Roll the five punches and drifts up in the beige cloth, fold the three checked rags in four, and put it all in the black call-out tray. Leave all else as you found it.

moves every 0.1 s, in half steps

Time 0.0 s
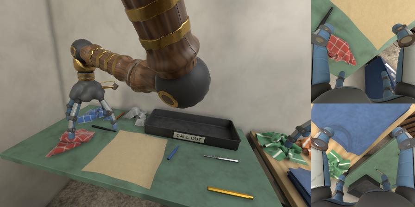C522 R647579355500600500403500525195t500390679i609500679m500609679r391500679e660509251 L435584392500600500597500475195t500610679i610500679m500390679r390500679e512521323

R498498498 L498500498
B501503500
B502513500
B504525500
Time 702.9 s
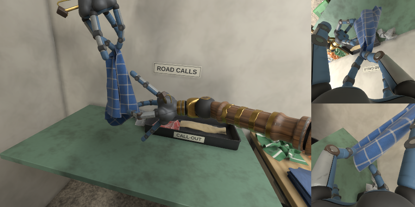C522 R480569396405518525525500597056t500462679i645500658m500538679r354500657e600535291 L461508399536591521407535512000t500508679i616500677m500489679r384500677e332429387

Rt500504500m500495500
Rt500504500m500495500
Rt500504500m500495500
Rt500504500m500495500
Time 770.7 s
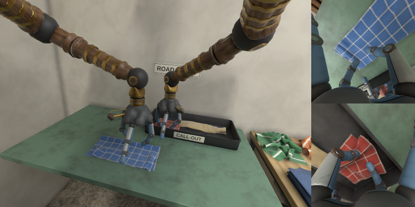C522 R521616446499600500403499525034t500473679i645500657m500527679r354500657e568491369 L483606392501600500403500525038t500529679i644500660m500472679r354500657e389496410

R500500498
hold
Rt500499500
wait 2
R498500496
R498502496
R500502498
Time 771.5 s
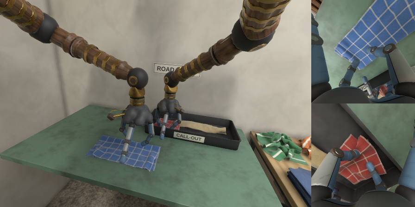C522 R521617446499600500403499525035t500472679i645500657m500527679r354500657e568491369 L483606392501600500403500525038t500529679i644500660m500472679r354500657e389496410

hold
R500500498t500501500
hold
hold
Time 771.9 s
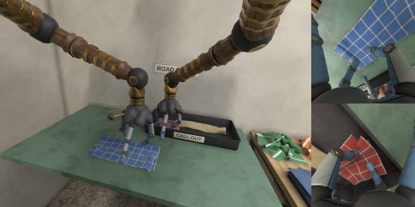C522 R521617446499600500403499525034t500474679i645500657m500527679r354500657e567492369 L483606392501600500403500525038t500529679i644500660m500472679r354500657e389496410

hold
Rt500499501
Rt500497501m500502500
R502500496t500496501
R504500496t500494500m500504500
R506500496t500494500
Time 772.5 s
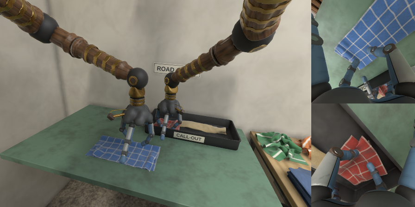C522 R522618446500600500403499525041t500469679i645500657m500530679r354500657e568492369 L483606392501600500403500525038t500529679i644500660m500472679r354500657e389496410

R504498496t500494500m500504500
R504498496t500497500m500504500
R504500496t500497500m500505500
R504502496
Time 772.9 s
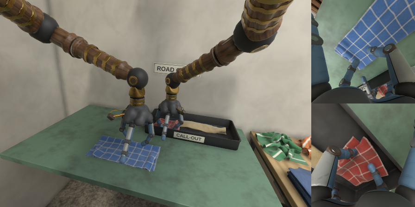C522 R523618446499600500403499525051t500464679i645500657m500534679r354500657e569492369 L483606392501600500403500525038t500529679i644500660m500472679r354500657e389496410

R504502496t500497500m500505500
R506502496t500497500m500504500
R506500496t500496500m500505500
R504500496t500496500m500505500
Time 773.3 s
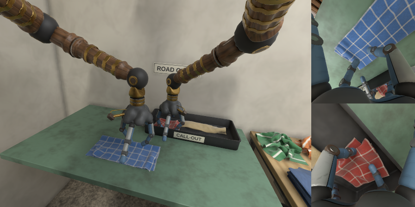C522 R524619445499600500403499525059t500461679i645500657m500539679r354500657e569492368 L483606392501600500403500525038t500529679i644500660m500472679r354500657e389496410

R504500496
R502500498m500503500
R500500498m500503500
Rt500498500
hold
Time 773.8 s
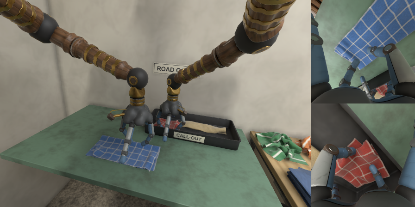C522 R525619445499600500403499525062t500459679i645500657m500541678r354500657e570493368 L483606392501600500403500525038t500529679i644500660m500472679r354500657e389496410

hold
Rm500502501
Rt500504499i500500501m500497499r501500501
R498492498t500508497i497500503m500491497r507500506
R498482498t500511496i492500506m500486495
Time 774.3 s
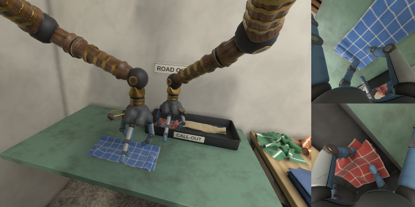C522 R525618445499600500403499525059t500461678i647500657m500539677r355500659e570492368 L483606392501600500403500525038t500529679i644500660m500472679r354500657e389496410

R500468498500502500500i491500507m500488496r508500506 L500500498
R502454496t500505499i491500507m500492498r508500506 L502500498
R502446494t500493504i504500496m500509505r493500494e512468503 L504500498
R500464496500500498500i508500494r491500493
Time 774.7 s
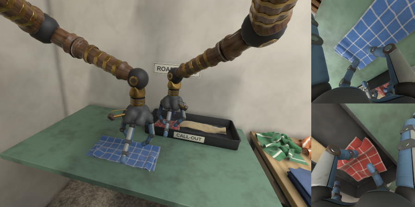C522 R525610445499600500403499526042t500468676i631500669m500529675r363500665e574486367 L484607392501600500403500525038t500529679i644500660m500472679r354500657e389496410

Ri510500492
hold
R500498498t500499500i505500496m500502500
Ri505500496
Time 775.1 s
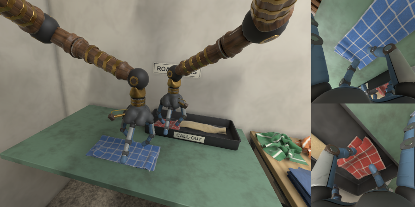C522 R525608445500600500403500526059t500461679i638500665m500539679r354500657e573485368 L484607392501600500403500525038t500529679i644500660m500472679r354500657e389496410

Rt500501500m500499500
R502492496t500501500i505500496m500499500 L502498496
R506482496500502500500i504500496 L504500496
R514468493500506500500 L510502497
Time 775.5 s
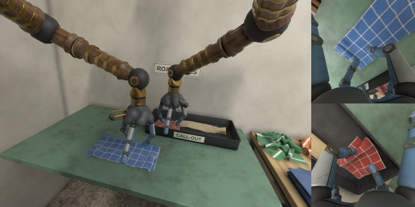C522 R526607445500600500403500526058t500461679i643500660m500539679r354500658e575484367 L485607392501600500403500525038t500529679i644500660m500472679r354500657e390496410

R521458489500508500500i504500496 L514504495
R527454485500508500500i503500497 L516504493
R533456484500508500500e529472486 L516506495
R535460482498508500500e525472487 L514506495
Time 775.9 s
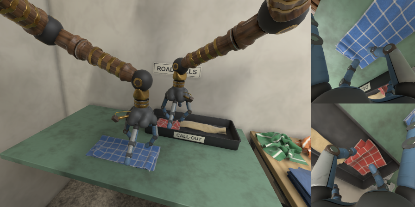C522 R532597442500600501405500532058t500461679i642500661m500539679r354500658e582477364 L488608391500600500403500525038t500529679i644500660m500472679r354500657e393498410

R537462480498508500500i503500497e529476482 L512508495500502500500
R537466478500508502500e531482480 L510508497
R541470478500510500500i503500497 L510508497
R544476474498510500500i503500497 L508510494
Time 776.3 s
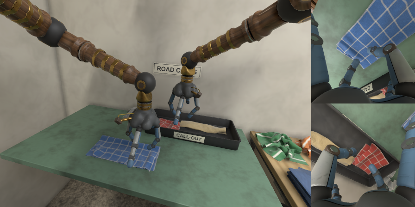C522 R541590438500600501408500538058t500461679i640500663m500539679r354500658e590471359 L491610390500600500403500525038t500529679i644500660m500472679r354500657e397499410

R544478472498510500500i503500497 L506512494
R544480472500512500500i503500497 L506512496
R544482472500510500500i503500497e525486477 L506512496
R544484470500510500500 L504512496
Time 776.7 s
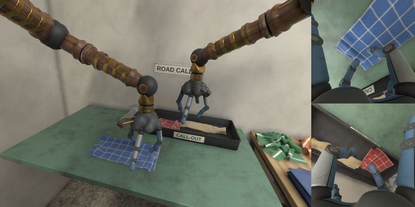C522 R551586432500600500411500546058t500461679i638500665m500539679r354500658e598467352 L493613390500600500403500525038t500529679i644500660m500472679r354500657e399501409

R544486470500510500500i505500496 L502512498500500500500
R542488468498508500500 L502512498
R544488470498508500500e521492475 L502512498
R544490468500508500500i505500496e521488475 L502514498
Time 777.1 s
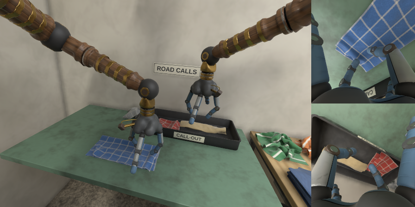C522 R559584427500600500414500551058t500461679i641500662m500539679r354500658e605464344 L494616390500600500403500525038t500529679i644500660m500472679r354500657e400503408

R544492468500508500500i505500496 L502514498
R534494474500506500500 L500512496
R525494481500506500500 L500506498
R513498489
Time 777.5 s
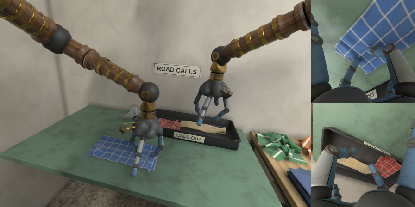C522 R569583420500600501417499556058t500461679i645500658m500539679r354500658e610462337 L494619389500600500403500525038t500529679i644500660m500472679r354500657e401505407

L496500500
hold
hold
hold
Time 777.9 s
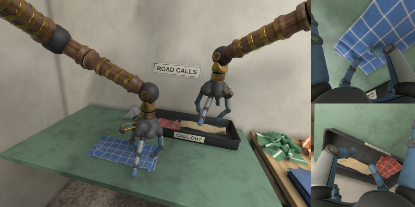C522 R570583420500600500418500557058t500461679i646500658m500539679r354500658e610462337 L494619389500600500403500525038t500529679i644500660m500472679r354500657e401505407

hold
R496496498
L496498498
hold
R496498498
hold
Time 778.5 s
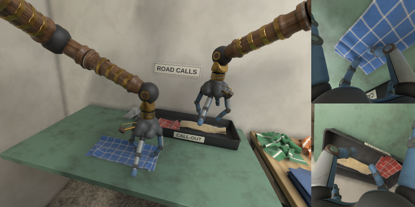C522 R569583420500600500418500557058t500461679i646500658m500539679r354500658e610462337 L494619389500600500403500525038t500529679i644500660m500472679r354500657e401505407

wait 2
L498500498
L498502498
L498504498
L498504500
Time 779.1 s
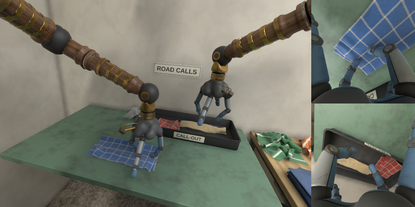C522 R569583420500600500418500557058t500461679i646500658m500539679r354500658e610462337 L494620389500600500403500525038t500529679i644500660m500472679r354500657e401506407

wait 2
Lt500499500i502500498m500501500
L498500498t500496500m500505500
L498502498
Lt500495500m500505500
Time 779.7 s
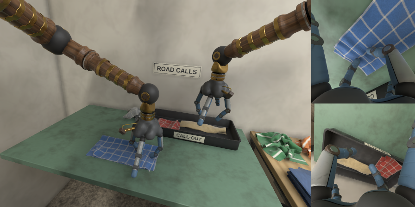C522 R569583420500600500418500557058t500461679i646500658m500539679r354500658e610462337 L494620389500600500403500525034t500527679i643500660m500474679r354500657e401506407

L496502498t500496500m500505500
L496504498t500496500m500505500
Lt500496500m500505500
Lt500496500m500505500
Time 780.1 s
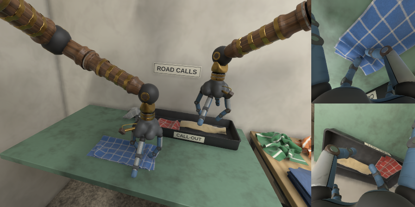C522 R569583420500600500418500557058t500461679i646500658m500539679r354500658e610462337 L494620389500600500403500525021t500521678i643500661m500480679r354500657e401506407

Lt500496500m500504500
Lt500496500m500504500
Lt500496500m500504500
Lt500496501m500504501
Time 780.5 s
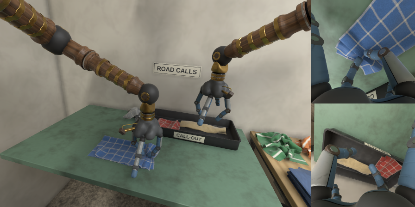C522 R569583420500600500418500557058t500461679i646500658m500539679r354500658e610462337 L494620389500600500403500525011t500516678i643500661m500485678r354500657e401506407

Lt500496501m500504501
Lt500496501m500504501
Lt500495500m500505500
Lm500501499
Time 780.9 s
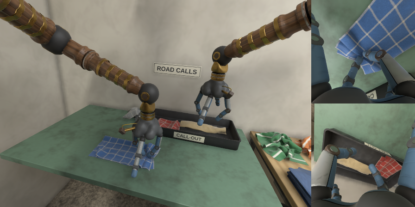C522 R569583420500600500418500557058t500461679i646500658m500539679r354500658e610462337 L494620389500600500403500525004t500512680i643500661m500488680r354500657e401506407

Lt500495497m500507496r502500501
L498504498t500492496i499500501m500512494r506500505
Lt500492495i494500505m500514493r507500506
Li491500507r508500506
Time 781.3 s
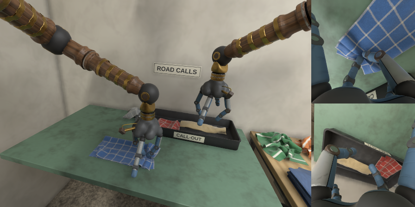C522 R569583420500600500418500557058t500461679i646500658m500539679r354500658e610462337 L494620389500600500403500525000t500510679i641500662m500490679r358500661e401506407

Li491500507r508500506
Li493500505r508500506
Li494500504r508500505
Lr508500505
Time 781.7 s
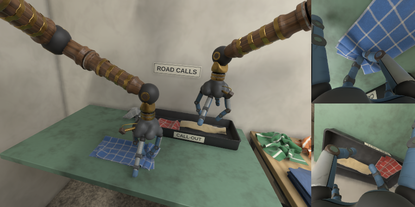C522 R569583420500600500418500557058t500461679i646500658m500539679r354500658e610462337 L494620389500600500403500525000t500510679i631500669m500491679r368500668e401506407

Lt500489494i496500503m500516491r508500505
Li496500503m500516490r508500505
Lr509500505
Li501500499r508500504
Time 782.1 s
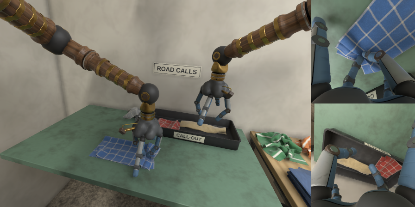C522 R569583420500600500418500557058t500461679i646500658m500539679r354500658e610462337 L494620389500600500403500525000t500510679i627500672m500491679r377500674e401506407

Lr506500503
Lr505500502
L498498498i503500498r503500501
L498494498
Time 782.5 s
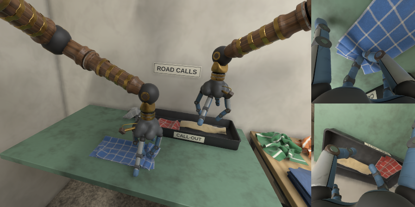C522 R569583420500600500418500557058t500461679i646500658m500539679r354500658e610462337 L494620389500600500403500525000t500510679i625500674m500491679r384500677e401506407

L496490498
L496480500
L494468500
L494460500500498500500
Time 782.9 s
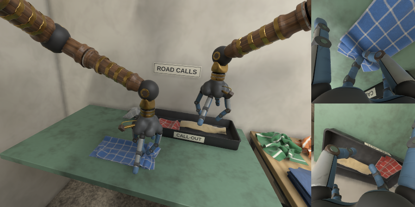C522 R569583420500600500418500557058t500461679i646500658m500539679r354500658e610462337 L494616389500600500403500525000t500510679i625500673m500491679r385500677e400504408

L494460502
L492462502
L490462499e493474510
L490460501
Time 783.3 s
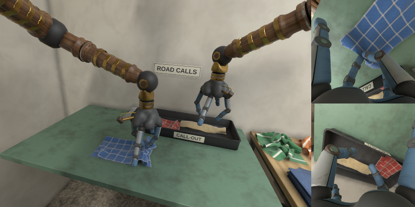C522 R569583420500600500418500557058t500461679i646500658m500539679r354500658e610462337 L493608390500600500403500525000t500510679i625500673m500491679r385500677e397499410

L490460501
L488462501
L488464499
L490468501
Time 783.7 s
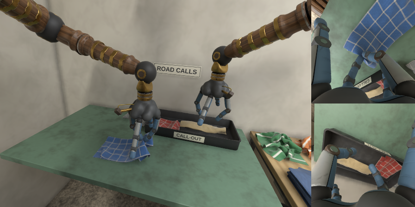C522 R569583420500600500418500557058t500461679i646500658m500539679r354500658e610462337 L490599390500600500403500525000t500510679i625500673m500491679r385500677e394494411

L492476502
L494488500
hold
L498498498
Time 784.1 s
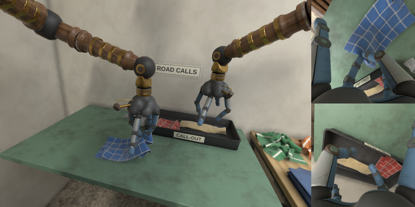C522 R569583420500600500418500557058t500461679i646500658m500539679r354500658e610462337 L489596391500600500403500525000t500510679i625500673m500491679r385500677e393492412

hold
hold
hold
hold
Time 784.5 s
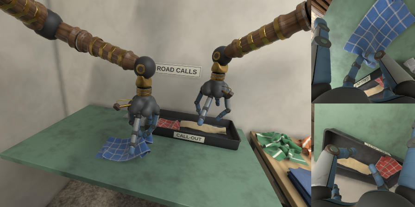C522 R569583420500600500418500557058t500461679i646500658m500539679r354500658e610462337 L490596391500600500403500525000t500510679i625500673m500491679r385500677e393492412

hold
hold
hold
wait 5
R498498498 L494486500
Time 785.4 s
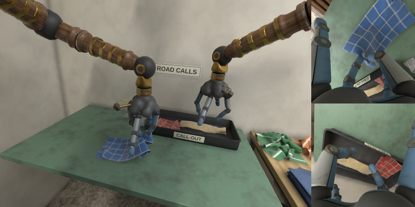C522 R569583420500600500418500557058t500461679i646500658m500539679r354500658e610462337 L490596391500600500403500525000t500510679i626500673m500491679r385500677e393492412

R502498496 L490472499
R506496492 L486454501e488468507
R509496490 L484442505
R511498491 L484434503
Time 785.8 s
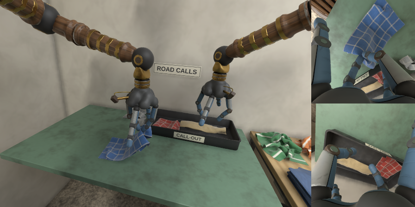C522 R571583419500600500418499557058t500461679i646500658m500539679r354500658e611462335 L488588391500600500403500525000t500510679i626500673m500491679r385500677e389486413

R511498491 L486434503
R511498491500500498500 L490434503e490462505
R511498491 L492434504e494458506
R513498489 L496434504500502502500e496462506
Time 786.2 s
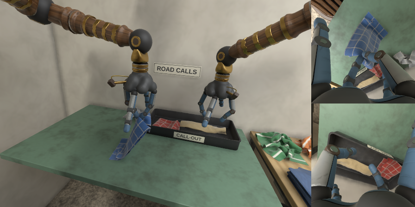C522 R574583417500600500418500557058t500461679i646500658m500539679r354500658e613462333 L485572392500600500403500525000t500510679i626500673m500491679r385500677e386478414

R513498489 L498434502e498462506
R513496489 L502434504e502464504
R513496489 L507434510e502464504
R513498489 L513438517e506468504
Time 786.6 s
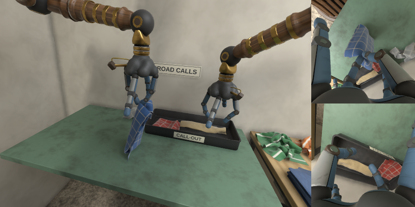C522 R577582415500600500418500557058t500461679i646500658m500539679r354500658e614461331 L486557394500600500403500525000t500510679i626500673m500491679r385500677e386469415

R511500489 L519444521e512472505
R511496491e500500500 L525446525e520472503
R511496491e500498504 L530448528e524474503
R511498491 L532454534e528478504
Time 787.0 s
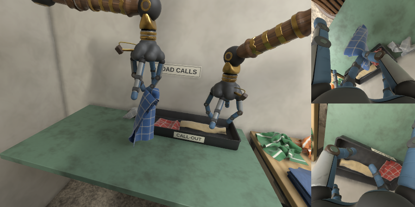C522 R580582413500600500418500557058t500461679i646500658m500539679r354500658e615460329 L492545400499600500403500525000t500510679i626500673m500491679r385500677e390462416

R509502488 L534464536e530488504
R511496491 L540472540500500498500e534490502
R511496491 L540484542
R509498490 L542492544
